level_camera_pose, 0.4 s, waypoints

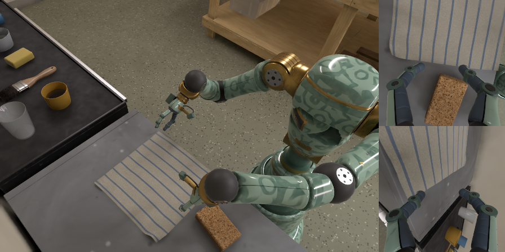R -57 666 526, -58 59 -57, -39 -81 -44, 42, tips 0 -27 97, 0 26 97. L 26 645 286, -32 91 25, 62 0 79, 42, tips 0 26 96, 0 -26 97. Camera 1651, 3 78 62, 100 -4 0
R486667382442559443461419456042t500500500i500500500 L507661322468591525562500579042t500500500i500500500

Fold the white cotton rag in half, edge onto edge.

R474670370458590486442461428042t500501500 L507667324476595521564500577042
